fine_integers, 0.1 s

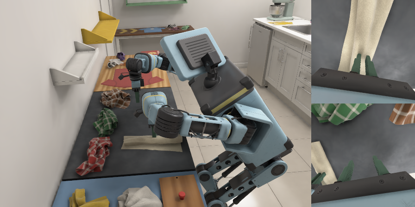R 521 -227 944, -2 -2 -100, 0 -100 2, 56. L 442 18 850, 0 -1 -100, -9 -100 1, 14. Base. Camera 476 1108 1600, -4 -88 -46, -100 7 -4
52064,-22670,94444,31194,34,-294,5640,44157,1772,85026,31320,-1375,-1,1412,0,0,0

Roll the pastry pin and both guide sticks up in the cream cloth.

52085,-22668,94428,31194,34,-299,5640,44165,1924,84876,31315,-1379,-20,1411,-1,-7,0
